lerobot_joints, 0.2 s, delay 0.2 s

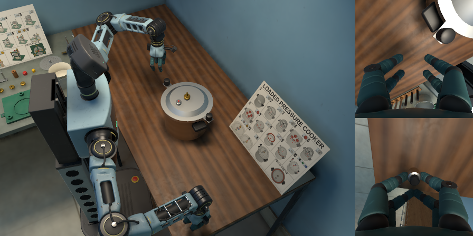R joints 80 94 -91 112 86 -79 -6, 374 -442 53, 1 0 -100, 91 42 0, 17, tips 19 -16 130, 19 17 131, -19 5 126, -19 -5 126. L joints 107 78 -85 125 -74 106 -64, 363 294 233, 0 1 -100, -41 -91 0, 39, tips 18 28 131, 19 -28 131, -19 -27 131, -19 27 131. Torso joints 649. Base. Camera 203 -863 1282, 13 61 -78, 98 -22 0
{"right_j1.pos": 79.8, "right_j2.pos": 93.7, "right_j3.pos": -91.5, "right_j4.pos": 112.4, "right_j5.pos": 85.9, "right_j6.pos": -78.7, "right_j7.pos": -5.9, "right_grip.pos": 15, "right_thumb_x.pos": 19.2, "right_thumb_y.pos": -16.0, "right_thumb_z.pos": 129.6, "right_index_x.pos": 18.6, "right_index_y.pos": 17.1, "right_index_z.pos": 131.0, "right_middle_x.pos": -18.6, "right_middle_y.pos": 4.8, "right_middle_z.pos": 125.9, "right_ring_x.pos": -18.6, "right_ring_y.pos": -4.8, "right_ring_z.pos": 126.0, "left_j1.pos": 107.1, "left_j2.pos": 77.5, "left_j3.pos": -84.9, "left_j4.pos": 124.7, "left_j5.pos": -74.3, "left_j6.pos": 105.8, "left_j7.pos": -64.5, "left_grip.pos": 35, "left_thumb_x.pos": 18.0, "left_thumb_y.pos": 27.7, "left_thumb_z.pos": 131.3, "left_index_x.pos": 18.6, "left_index_y.pos": -27.9, "left_index_z.pos": 131.0, "left_middle_x.pos": -18.6, "left_middle_y.pos": -27.5, "left_middle_z.pos": 131.2, "left_ring_x.pos": -18.6, "left_ring_y.pos": 27.3, "left_ring_z.pos": 130.9, "t1.pos": 648.8, "forward.pos": 0.0, "left.pos": 0.0, "turn_left.pos": 0.0}

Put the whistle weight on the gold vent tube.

{"right_j1.pos": 84.2, "right_j2.pos": 79.8, "right_j3.pos": -83.7, "right_j4.pos": 121.4, "right_j5.pos": 89.3, "right_j6.pos": -90.9, "right_j7.pos": 16.5, "right_grip.pos": 2, "right_thumb_x.pos": 19.0, "right_thumb_y.pos": 11.6, "right_thumb_z.pos": 114.7, "right_index_x.pos": 18.6, "right_index_y.pos": -25.0, "right_index_z.pos": 102.0, "right_middle_x.pos": -18.6, "right_middle_y.pos": -21.4, "right_middle_z.pos": 106.2, "right_ring_x.pos": -18.6, "right_ring_y.pos": 22.1, "right_ring_z.pos": 106.7, "left_j1.pos": 107.1, "left_j2.pos": 77.6, "left_j3.pos": -85.0, "left_j4.pos": 124.8, "left_j5.pos": -74.3, "left_j6.pos": 105.7, "left_j7.pos": -64.5, "left_grip.pos": 35, "left_thumb_x.pos": 18.0, "left_thumb_y.pos": 27.7, "left_thumb_z.pos": 131.3, "left_index_x.pos": 18.6, "left_index_y.pos": -27.6, "left_index_z.pos": 131.0, "left_middle_x.pos": -18.6, "left_middle_y.pos": -27.3, "left_middle_z.pos": 131.2, "left_ring_x.pos": -18.6, "left_ring_y.pos": 27.2, "left_ring_z.pos": 131.2, "t1.pos": 649.1, "forward.pos": -0.1, "left.pos": 0.0, "turn_left.pos": 0.0}
